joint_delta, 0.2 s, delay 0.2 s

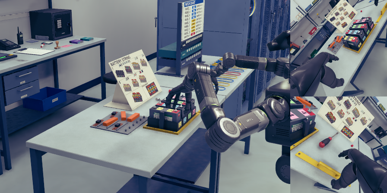R joints 102 47 -89 86 77 -62 27, 621 -237 84, 0 0 -100, 97 25 0, 89, tips 12 4 123, 21 101 125, 4 115 124, -13 111 121, -28 81 109. L joints 146 91 -103 124 95 -86 25, 365 369 197, 2 -1 -100, -98 18 -2, 76, tips 10 -18 125, 21 -102 125, 4 -115 124, -13 -111 121, -28 -80 109. Torso joints 229. Base. Camera -605 1686 792, 63 -71 -31, -74 -67 0

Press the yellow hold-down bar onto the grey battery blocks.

R500500500500500500500507t503487501i502504499m502491501r503429464l508455464 Lt500500501i500498499m500500500r500500500l500500500 B500500500
